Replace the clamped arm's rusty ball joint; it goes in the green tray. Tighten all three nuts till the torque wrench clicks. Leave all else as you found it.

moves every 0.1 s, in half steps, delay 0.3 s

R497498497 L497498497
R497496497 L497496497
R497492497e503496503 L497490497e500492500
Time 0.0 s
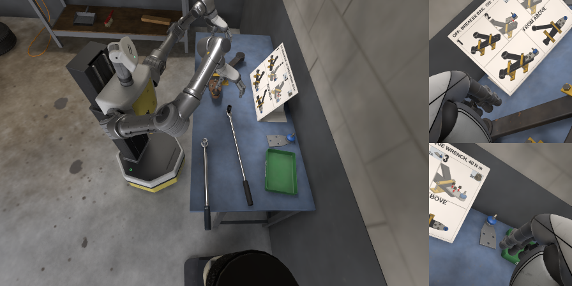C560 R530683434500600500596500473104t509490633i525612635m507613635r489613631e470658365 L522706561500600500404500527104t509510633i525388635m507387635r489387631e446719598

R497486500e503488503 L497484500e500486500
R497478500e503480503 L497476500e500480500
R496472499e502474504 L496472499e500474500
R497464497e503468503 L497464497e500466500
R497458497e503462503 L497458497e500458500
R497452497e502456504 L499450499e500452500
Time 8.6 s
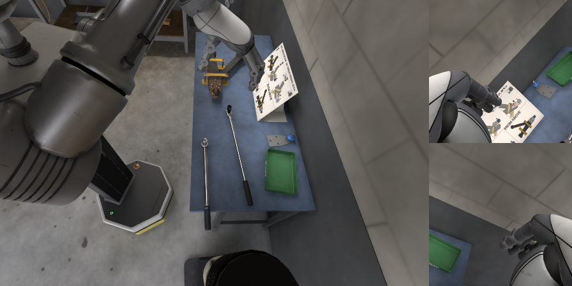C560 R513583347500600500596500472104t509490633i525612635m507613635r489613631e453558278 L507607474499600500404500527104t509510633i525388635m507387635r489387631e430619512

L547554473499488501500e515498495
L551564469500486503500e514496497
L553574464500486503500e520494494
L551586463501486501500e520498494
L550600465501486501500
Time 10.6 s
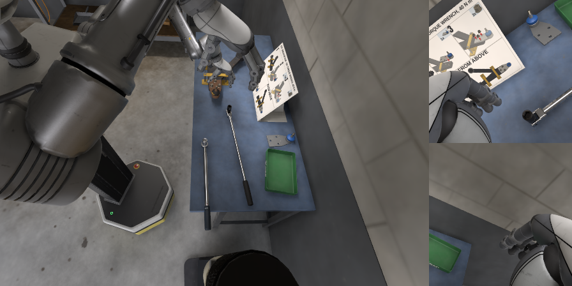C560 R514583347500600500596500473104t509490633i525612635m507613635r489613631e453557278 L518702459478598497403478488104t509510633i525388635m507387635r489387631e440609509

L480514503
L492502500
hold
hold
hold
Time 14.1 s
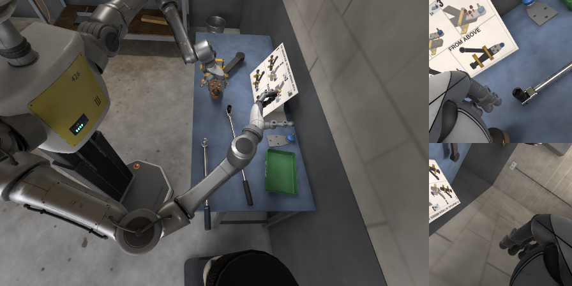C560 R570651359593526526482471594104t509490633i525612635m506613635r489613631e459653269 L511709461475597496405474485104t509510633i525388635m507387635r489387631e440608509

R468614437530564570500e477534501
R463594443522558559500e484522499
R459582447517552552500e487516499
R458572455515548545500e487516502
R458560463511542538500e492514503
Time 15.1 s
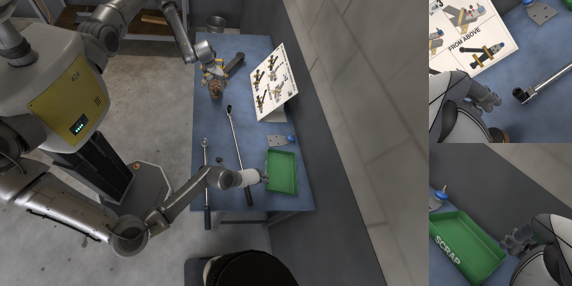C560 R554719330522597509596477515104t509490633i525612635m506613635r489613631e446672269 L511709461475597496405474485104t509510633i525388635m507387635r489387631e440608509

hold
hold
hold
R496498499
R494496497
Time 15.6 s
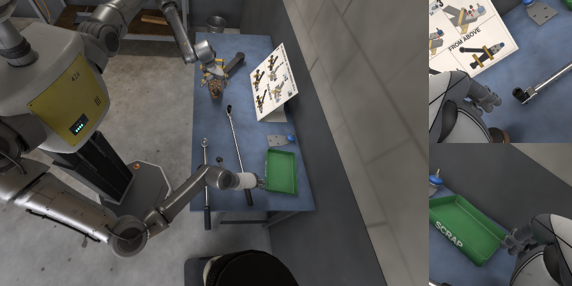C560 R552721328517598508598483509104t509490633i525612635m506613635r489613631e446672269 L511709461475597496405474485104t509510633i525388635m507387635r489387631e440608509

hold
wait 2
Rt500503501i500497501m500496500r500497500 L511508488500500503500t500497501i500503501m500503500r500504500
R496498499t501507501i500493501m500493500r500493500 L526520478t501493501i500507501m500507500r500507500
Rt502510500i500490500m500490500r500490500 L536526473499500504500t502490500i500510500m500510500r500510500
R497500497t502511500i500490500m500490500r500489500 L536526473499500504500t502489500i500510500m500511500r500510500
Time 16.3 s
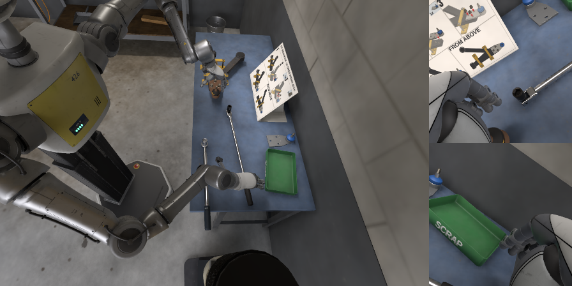C560 R551721328517598508598483509104t509490633i525612635m506612635r489613631e446672268 L512710460474596496405474485104t509510633i525388635m507388635r489387631e440610509

Rt502509499i500491499m500489500r500489500 L535526472500500503500t502491499i500509499m500511500r500511500
R496498496t501509500i500491500m500489500r500489500 L533526471500500503500t501491500i500509500m500511500r500511500
Rt502510500i500490500m500489500r500489500 L533526474502500504500t502491500i500510500m500511500r500511500
Rt502510500i500489500m500489500r500489500 L536526473500500503500t502490500i500511500m500511500r500511500
Rt502511500i500489500m500494500r500495500 L536526473500500503500t502489500i500511500m500511500r500511500
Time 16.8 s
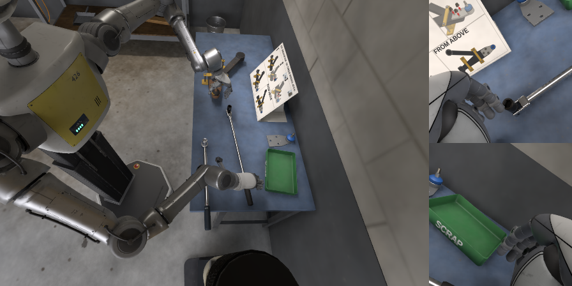C560 R551721328517598508598483509074t511506634i525596635m506596635r489596631e445673268 L521717453470595495406469485074t511494634i525404635m506404635r489404631e448626505

R496498499t500508500i500496500r500495500 L535526472499500504500t502489500i500511500m500511500r500511500
Rt500499500m500499500r500499500 L533526474t502490501i500511500m500511500r500511500
Rt500499500i500499500m500496500r500496500 L535526472500500503500t501492501i500505500m500505500r500505500
R497498497t500502500i500497500m500499500 L536526473500500503500t500498500i500505500m500504500r500504500
R497500497t501516498i499490499m500496499r500498500 L533528474500502503500t500497500i500502500
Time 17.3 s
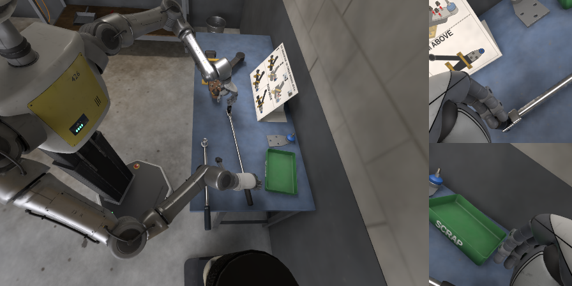C560 R551721328517598508598483509051t513518634i525585636m506586635r489585631e445673268 L531725447465594494407465485041t514479634i525421636m506421635r489421631e457639498

R497500497t500501500i500499500m500499500 L532530475500500503500t500497499i500504500m500502500
Rt500498500 L530532476500500503500t500499500i500501500
R494498497 L523538481t500499500
L517542485500500500500i500499500
L508546491
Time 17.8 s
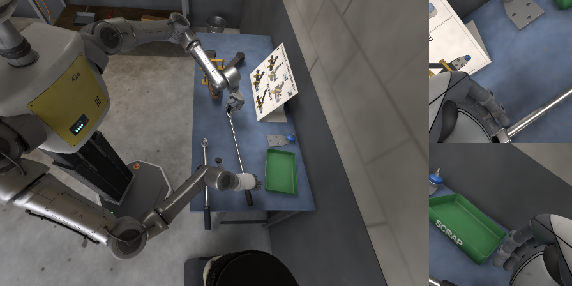C560 R551722327517598508598483509044t514521634i524581635m506583635r489583631e445673268 L540733440462592494409461486031t515473634i525426636m506426635r489425631e465648489

L503548497
R497498497 L499552499
L496550499
L496542499
L496532499e508516483
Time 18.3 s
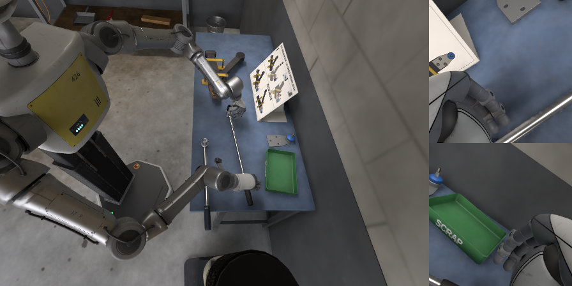C560 R550722327517598508598483509047t513519634i525582636m506583635r489583631e445673268 L543746439461592494409461486031t515473634i525426636m506426635r489425631e467657483

R496498499 L499516499
hold
L499498499500500500500
hold
hold
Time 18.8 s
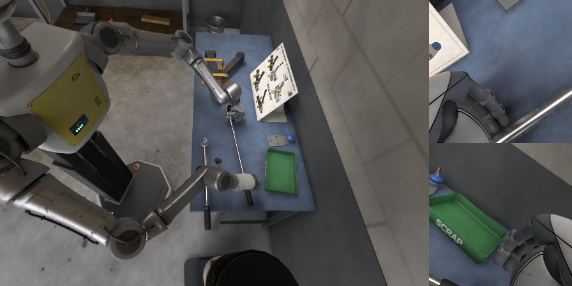C560 R550722327517598508598483509047t513519634i525582636m506583635r489583631e445673267 L543753438461592494409461486031t515473634i525426636m506426635r489425631e468660480

L496500499
L496504499
hold
hold
L496502499
Li500498500
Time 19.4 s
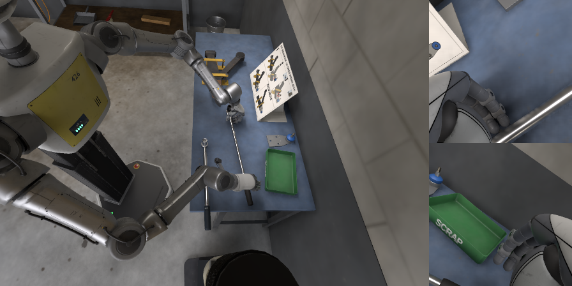C560 R550722327517598508598483509047t513519634i525582636m506583635r489583631e445673267 L543753439461592494409461486031t515473634i525427635m506426635r489425631e468661480

Lt500498500i501500500m500502500r500502500
L496502499t501495500i500503500m500505500r500505500
L497502500500502500500t501495500
Lt501495500i500503501m500505500r500505500
R497498497 L497500500500500500500t501496500i500503501m500505500r500505500
L497500500t501496500i500503501m500505500r500505500
Lt501496500i500504500m500505500r500505500
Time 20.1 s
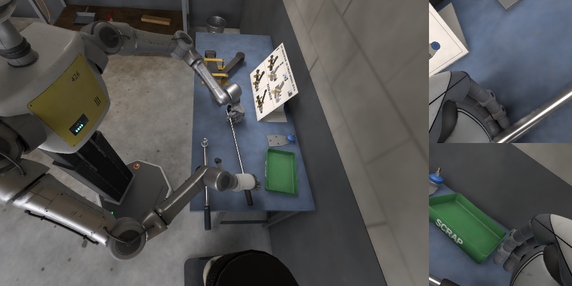C560 R550722327517598508598483509047t513519634i525582636m506583635r489583631e445673267 L543754439462592494409461487022t515469634i525431635m506431635r489430631e468661480

L497500500t500501500i501500500m500501500r500506500
L497502500t501488496i499506498m500503498
L497500500501498501500t503474490i498513495m500507496
Lt504465484i498517493m500509495r500505498
Lt504466485r500506498
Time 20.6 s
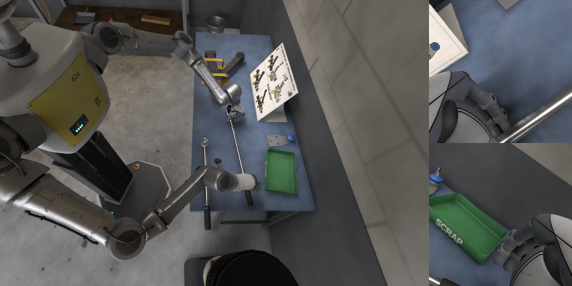C560 R550722327517598508598483509047t513519634i525582636m506583635r489583631e445673267 L543754439462592494409461487015t516466635i525435635m506435636r489436632e468661480

Lt504467485i498517493m499509496
L497498500500500497500t504467485
L493496499502500486500t504467485m499509497
L489494498505500474500t504467485
L483492498507498460500t504467485r500507497
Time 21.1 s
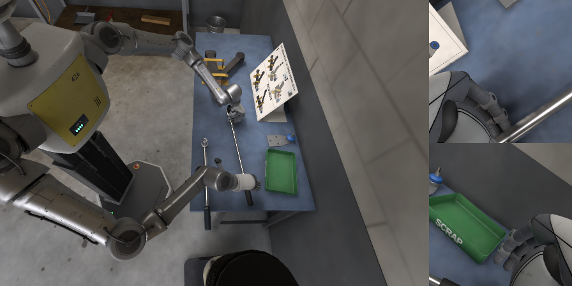C560 R550722327517598508598483509047t513519634i525582636m506583635r489583631e445673267 L543754439462592494409461486011t516464634i525437635m506436634r489437632e468661479

L480490498508498453500t503468486r500508497
L477490495508500447500t503469486m500510495r500509496
L477494495510500443500t503469486
L476496494510500440500t503469486
L476496494508498442500t503469486r500508497e415572486
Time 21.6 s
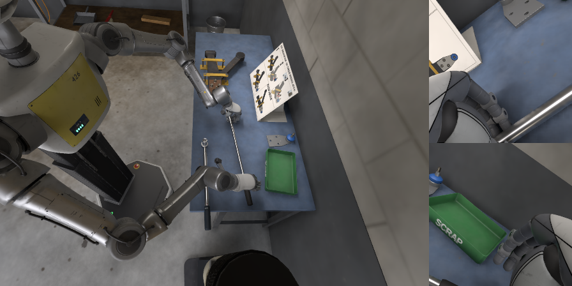C560 R550722327517598508598483509047t513519634i525582636m506583635r489583631e445673267 L542753439494600500401495485011t516463633i525436635m506435636r489435632e454668486

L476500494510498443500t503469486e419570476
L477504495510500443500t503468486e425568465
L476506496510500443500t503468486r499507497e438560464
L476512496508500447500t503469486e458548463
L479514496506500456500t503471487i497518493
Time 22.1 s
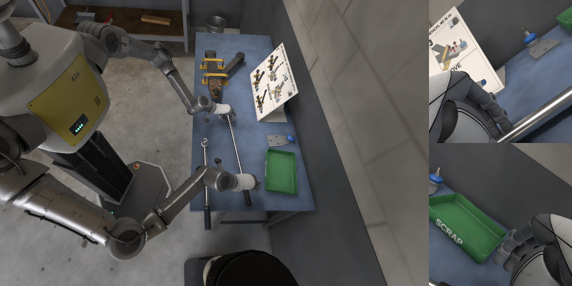C560 R550722327517598508598483509047t513519634i525582636m506583635r489583631e445673267 L539752438543590508411544486010t516463633i525436635m507436635r489438631e432684484

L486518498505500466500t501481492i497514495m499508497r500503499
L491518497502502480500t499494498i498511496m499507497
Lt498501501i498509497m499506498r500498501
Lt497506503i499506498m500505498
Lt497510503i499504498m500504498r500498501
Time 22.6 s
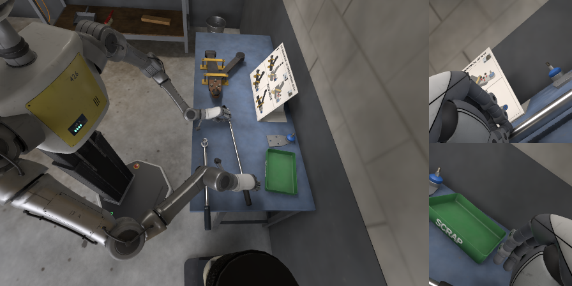C560 R550722327517598508598483509047t513519634i525582636m506583635r489583631e445673268 L536752438572568513433573489000t520445628i525437635m506434636r488442630e426692477

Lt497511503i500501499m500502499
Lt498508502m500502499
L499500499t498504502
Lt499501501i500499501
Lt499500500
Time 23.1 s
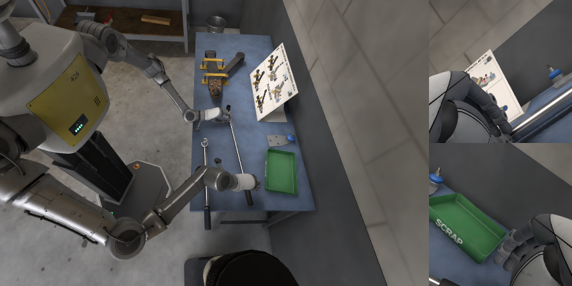C560 R550722327517598508598483509047t513519634i525582636m506583635r489583631e445673268 L536753438572568512433573490004t517457632i524439634m506434635r489440631e426692477

Lt499500499
Lt499500500
Lt499500500
Lt499500500
Lt499500500
Lt499500500r500499500
L499498499500498500500t499504501i500496501m500499500r500496501
Lt498510501i501491501m500494500r500489501
L499496499500500500500t498514501i501487501m500491500r500490500
L499494499503502500500t498511501r500490500
Lt498509501r500494500
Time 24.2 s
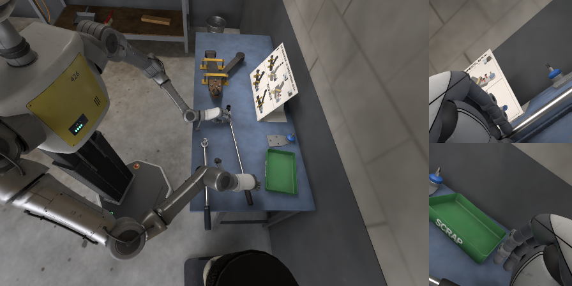C560 R550722327517598508598483509047t513519634i525582636m506583635r489583631e445673268 L536753438572568513433573489008t517460633i524437635m506434635r489437631e426692477

L497496500499500507500t499508501
L503494503492498531500t499508501
L509492503489498558500t498509501
L510492501487500573500
L511492497487500575500t499508502
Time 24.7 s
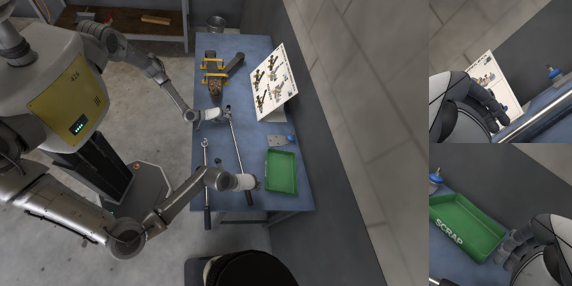C560 R550722327517598508598483509047t513519634i525582636m506583635r489583631e445673268 L536752438569571512430570489028t515469633i525425636m506425635r488425631e425691479

L511496497487500578500t499505501
L510498498487500581500t500499500
L507502501488500580500t501496499
L504510501487500575500t501495499i499503499
L504508501489500564500i499504499m501503500
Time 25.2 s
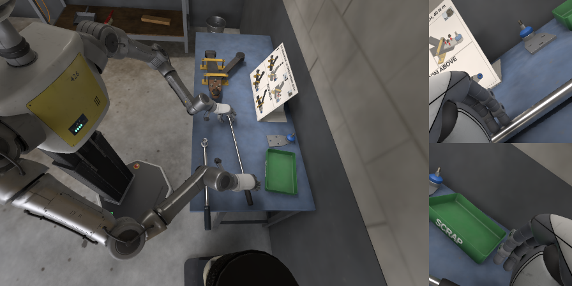C560 R550722327517598508598483509047t513519634i525582636m506583635r489583631e445673268 L537752438514599503402514484038t514478635i525424636m506424635r489425631e443676486

L506498500490500551500i499504499m501503500
L499500499494500533500m500501500
hold
L494500497i500501501
hold
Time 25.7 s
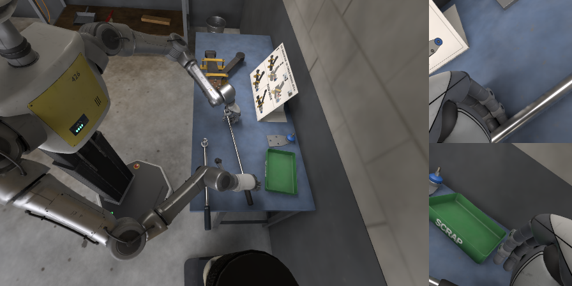C560 R550722327517598508598483509047t513519634i525582636m506583635r489583631e445673267 L538753438459591494410459486031t515473634i524426635m507426635r489425631e463665481

Li500500501
Lt500501500m500501500r500501500
Lt500497500m500504500r500505500
Lt501496500m500505500
L496504499i501499500m500505500r500505500
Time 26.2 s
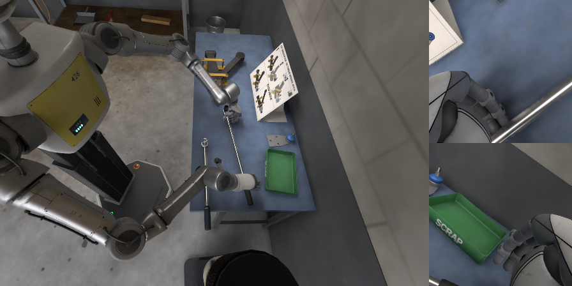C560 R550722327517598508598483509047t513519634i525582636m506583635r489583631e445673267 L538753438457590494411456486031t515473634i524427636m506426635r489425631e464665481

Lt500497501m500499500r500506500
Lt500497500r500506500
L494504497499500501500t501497500r500501500
Lt501495500r500500499
L494504497500498500500
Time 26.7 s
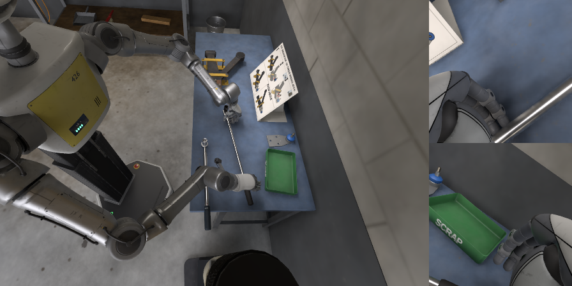C560 R550722327517598508598483509047t513519634i525582636m506583635r489583631e445673267 L538753438457590494411456486024t515469634i525428635m506428636r489431632e464665481

Lt501497500
Lt501496500
Lt501496500
hold
Lt501496500
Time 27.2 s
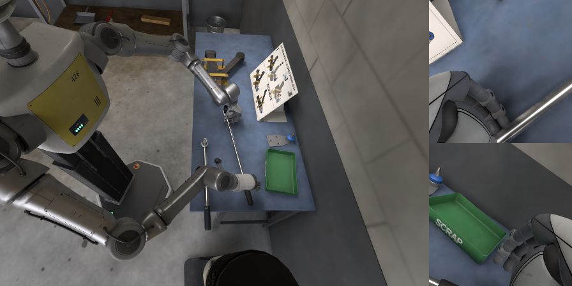C560 R550722327517598508598483509047t513519634i525582636m506583635r489583631e445673267 L538753438457590493411456486019t516463634i525428635m506428635r489431631e464665480

Lt500493498i500502500m500502500r500501500
L496504499500500500500t502481492i499510498m500506498r500503499
Lt504470485i498516495m500509497r500505499
L497502497t504469484i498516494m500509496r500505498
L497502497500498500500t504468485i498516495m500508497
Lt503469485r500505499
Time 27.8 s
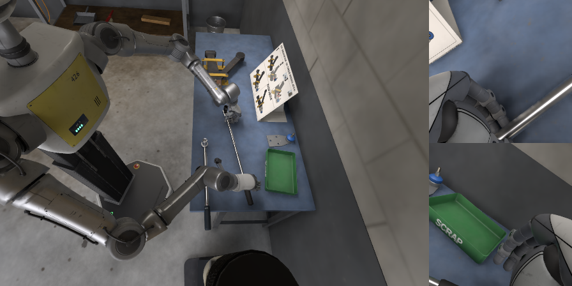C560 R550722327517598508598483509047t513519634i525582636m506583635r489583631e445673267 L537754438457590494411456486012t517459633i524430634m507430635r489432631e464665480

Lt503469485r500504499
Lt503469485
Lt503469485r500505499
L496494499503498494500t503469485
L494484497505498489500t503469485
L494476497508500480500t503469485i499517494r500506498
L496470496509500473500t503470486r500507497
L494468497509502467500t503471486r500508497
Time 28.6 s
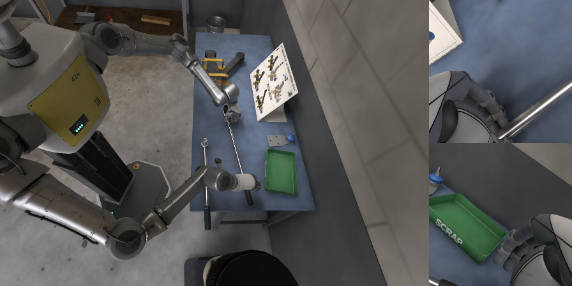C560 R550722327517598508598483509047t513519634i525582636m506583635r489583631e445673267 L537753438459591495410459485012t517458633i524430635m507430635r489431632e462665482

L493466496509502464500t503471486
L493470496509502462500t503471486r500507498
L493474496509502462500t503471486
L491480495509504462500t503471486
L491482497507504460500t503471486e456532503
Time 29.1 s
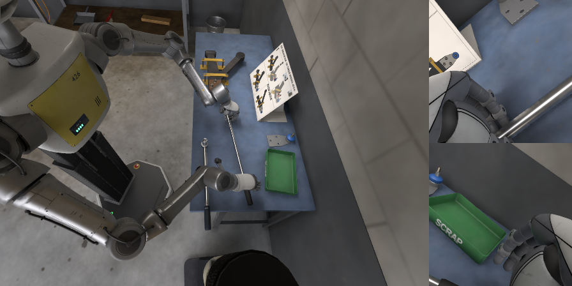C560 R550722327517598508598483509047t513519634i525582636m506583635r489583631e445673267 L537747438487599503402488485011t517458633i525430635m507430635r489431631e453667488

L491486497507504460500t503471486e455534499
L493488499507504460500t503471486e453538494
L491490497506504459500t503471486e453540489
L491490497506504459500t503471486e453542486
L493490499506506459500t503471486e454540482
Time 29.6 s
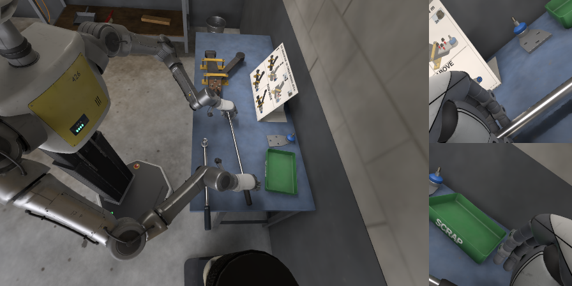C560 R550722327517598508598483509047t513519634i525582636m506583635r489583631e445673267 L537745438521597510403522489011t517458633i525430635m507430635r489431632e440675489

L493492499507506460500t503470486e460538479
L493496499506504459500t503470485m499508497e467534477
L492498500504504460500t503470485
L493500499503504465500t503470485
L494500500503504470500t503469485
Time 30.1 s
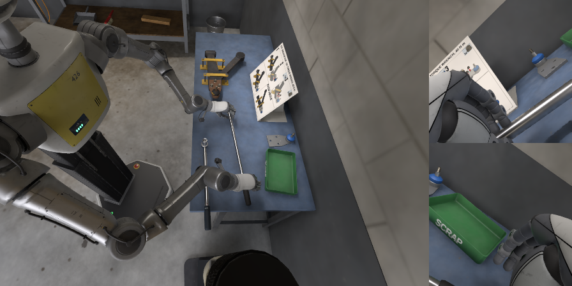C560 R550722327517598508598483509047t513519634i525582636m506583635r489583631e445673267 L538743438554583513417555495011t517458634i525431635m507431635r489432631e428684485

L496500499501502476500t503469484i498515494
L496502499499502483500t503468485
L496502499t503468485m500506498
L497500497t503468485i498514495
L497496497499500499500t503467484
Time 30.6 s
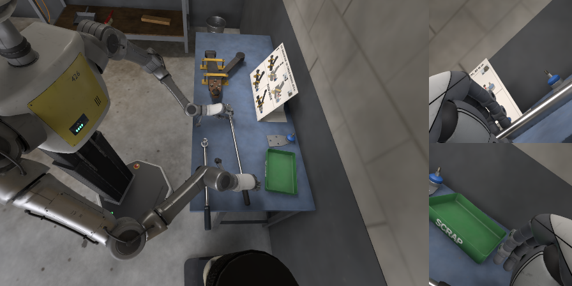C560 R550722327517598508598483509047t513519634i525582636m506583635r489583631e445673267 L538745438572568513432573499012t517460634i525432634m506432635r489433631e426688482

Lt503467484
Lt503467484
Lt503467484
L496494499t503467484
L493500499497498500500t503467484
L490510496494494500500t503467484
L487518496492492500500t503467484
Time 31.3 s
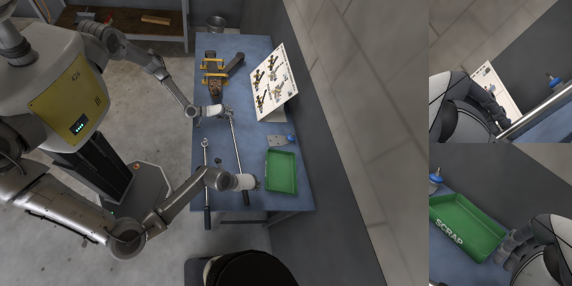C560 R550722327517598508598483509047t513519634i525582636m506583635r489583631e445673267 L538746438573567512433574498012t517460634i525432634m506432635r489433631e426689481

L486522495492492500500t503467484
L489520498493494502500t503467484
L491516497t503467484
L496506499t503467484i498513496
L497498497499498499500t503467484
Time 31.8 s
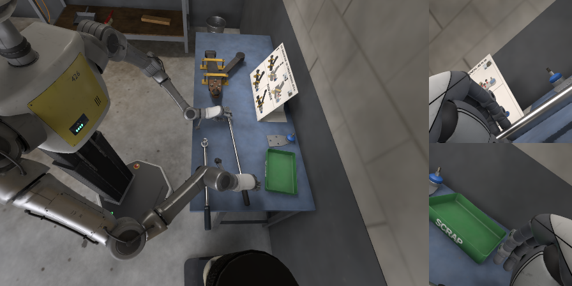C560 R550722327517598508598483509047t513519634i525582636m506583635r489583631e445673267 L536751438572568512433573491012t517460634i525433634m506432635r489433631e425692477

L497494497t503467484m500505498
Lt503467484i499513495
L497498497t503470486i499511496
L497496497t501486495i499505498m500502499r500502499
Lt500501500i499500500m499500500r500499500
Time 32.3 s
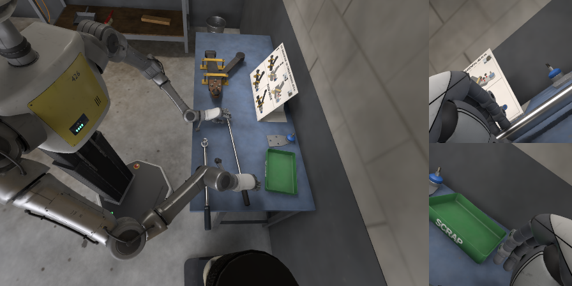C560 R550722327517598508598483509047t513519634i525582636m506583635r489583631e445673267 L536753438572568512433573490012t517460634i524433634m506432635r489433631e425693476

L496492499i500499500m500499500
L497494500501500501500
L497496500t499507501i501495501m500496501r500497500
L497496500t498511500i500491501m500493500r500493500
L501494501495498520500t498512500i500490501m500492501r500493500
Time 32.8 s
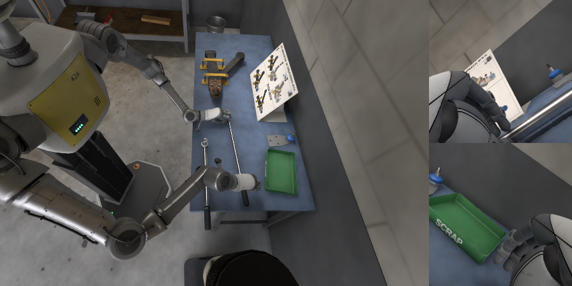C560 R550722327517598508598483509047t513519634i525582636m506583635r489583631e445673268 L536753437572568512433573489012t517460634i524433634m506432635r489432631e425693476

L506492503490498548500i500494500m500495500e504482523
L509490503488500568500t499507500m500499500e515476525
L510492498488502574500t499506501i501501500m500501500e548462528
L511494497487502575500i500502500m500502500e587438533
L510498498488500580500t500501500i500503500e618416532
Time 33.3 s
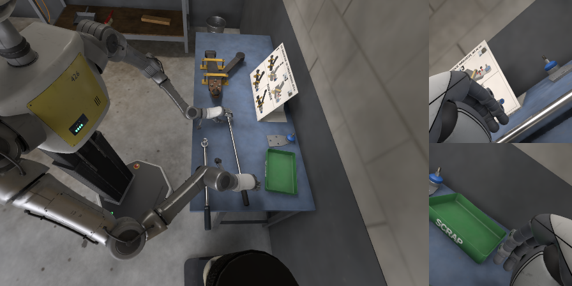C560 R550722327517598508598483509047t513519634i525582636m506583635r489583631e445673268 L536752438555583510418556486031t515470634i524422635m506423635r489425631e425690480

L510500501487500581500t500499500e629410517
L509500503487500578500t500498500
L506498503489498570500
L504498501492498555500
L501498499493500540500
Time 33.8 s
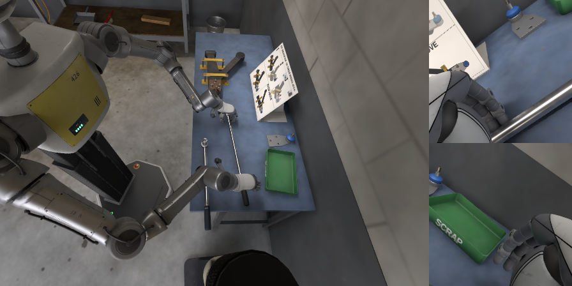C560 R550722327517598508598483509047t513519634i525582636m506583635r489583631e445673267 L537754438492600499402491485034t514474634i525424635m506424635r489424631e451672485

L499500499496500521500i500501501
Lm500501500r500501500
L493502499i501500501
hold
Lt501496500i501500500m500503500r500502500
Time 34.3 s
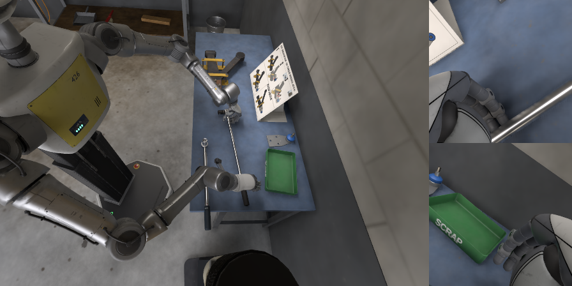C560 R550722327517598508598483509047t513519634i525582636m506583635r489583631e445673267 L538753438457590493411456486031t515473635i524426635m506425635r489424631e463666480

L497504500500500500500t501494500m500505500r500505500
L501504501t501494500m500501500
L503502500t501495500i500499500r500505500
L504502501t501495500m500498500r500505500
L504502501t501495500r500505500
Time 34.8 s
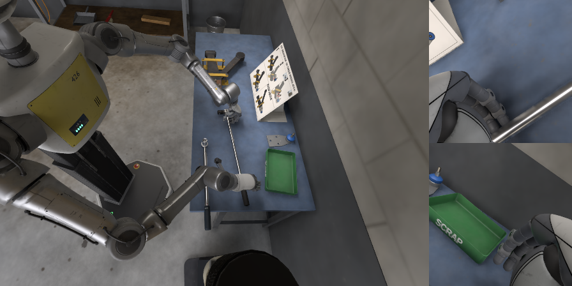C560 R550722327517598508598483509047t513519634i525582636m506583635r489583631e445673267 L538753438457590494411456486025t515469635i525428635m506428636r489428631e463666480

L506502503499500499500t501495500r500505500
L506502503t500499500i500497501m500499501r500503500
L504502504500498500500t501489496i500503500m500502500r500499500
Lt503475490i499510497m500505498
Lt504464483i498516495m500508497
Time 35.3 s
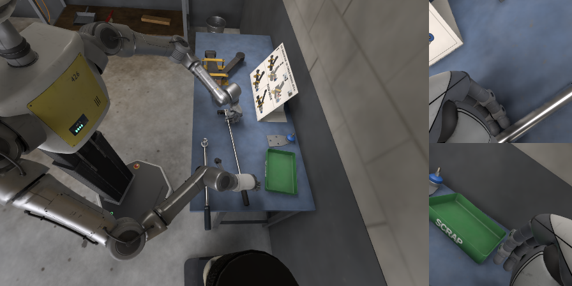C560 R550722327517598508598483509047t513519634i525582636m506583635r489583631e445673267 L539754438456590493411456487019t516465635i525430634m506429635r489434632e464666479

L500500500t504468485r500503499
Lt503468485m500507498r500507498
Lt503469486i499515495
Lt503469486
L500500500500500497500t503469486i499514495
L500500500501498499500t503468485
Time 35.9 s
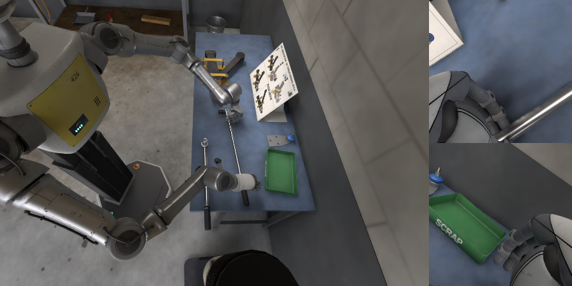C560 R550722327517598508598483509047t513519634i525582636m506583635r489583631e445673267 L540754439456589493412455487012t517461634i525433634m507432634r489433632e465666479

Lt503468485
Lt503468485
Lt503468485
Lt503468485
Lt503468485
L499496501501498496500t503468485
L497486500504498490500t503468486
L497478500508498483500t503469485
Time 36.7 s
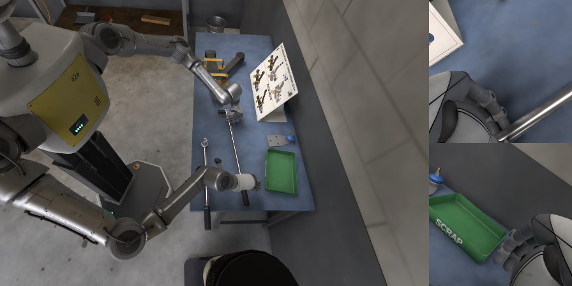C560 R550722327517598508598483509047t513519634i525582636m506583635r489583631e445673267 L540754439456589493412455486012t517461634i525433634m507432634r489433632e465666479

L496472499511500474500t503469486
L494470497510502469500t503470486i498515494
L493472496509502464500t503470486r499508497
L493474496509502462500t503470486
L491476497509502462500t503470486
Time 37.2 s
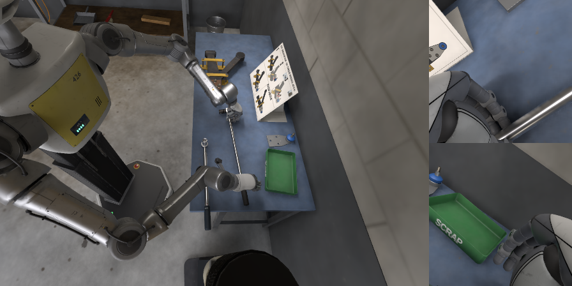C560 R550722327517598508598483509047t513519634i525582636m506583635r489583631e445673267 L540751439471596499405471485011t517460634i525432634m507431635r489432632e459667483

L491478497509502462500t503470486
L491474497507504460500t503470486
L491478497507504460500t503470486
L491484497507504460500t503470486e453536494
L493490499507504460500t503470486e453540489
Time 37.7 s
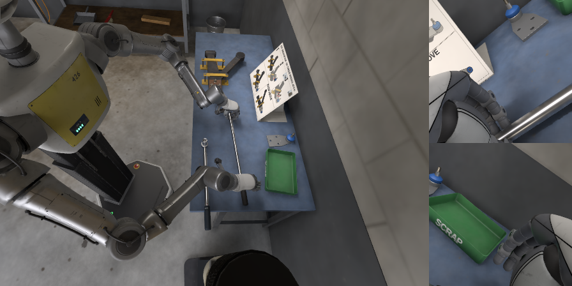C560 R550722327517598508598483509047t513519634i525582636m506583635r489583631e445673267 L540746439505600507401506487012t517460634i525433634m507432635r489432632e446672488

L493490499506504459500t503469486e454542484
L493490499506504459500t503469486e454544482
L491492497506504459500t503469486e455542477
L493494499504504460500t503469485i498514495e461540474
L493496499504504460500t503468485r500506498
